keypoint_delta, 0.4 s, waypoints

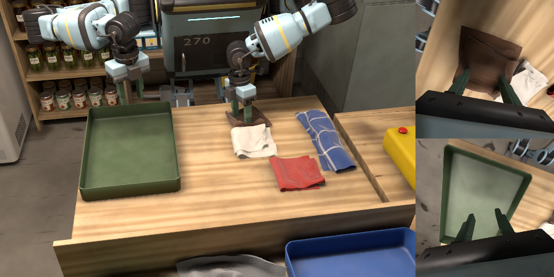R -227 679 1053, -2 100 0, 79 1 61, 45. L 96 810 1130, 7 99 -12, 46 -14 -88, 63. Base. Camera 832, -1 62 78, 100 1 0

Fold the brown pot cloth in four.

R500500500 L499502502502500495495500509 B500500500
